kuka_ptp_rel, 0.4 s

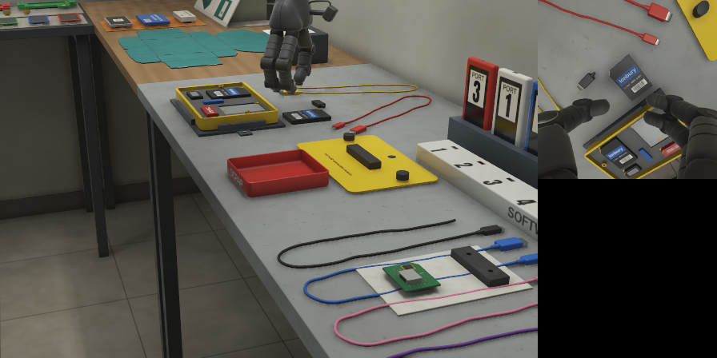R joints -19 127 6 107 -63 28 -59, 628 -626 912, -1 0 -100, -100 -2 1, 53, tips 0 -38 162, 15 38 164, -15 37 164. Torso joints 499. Base. Camera -637 -1195 1278, 83 41 -37, 44 -90 -1

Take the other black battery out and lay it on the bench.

PTP_REL {A1 -3.15, A2 -2.79, A3 8.64, A4 2.51, A5 -5.23, A6 -2.60, A7 40.40}
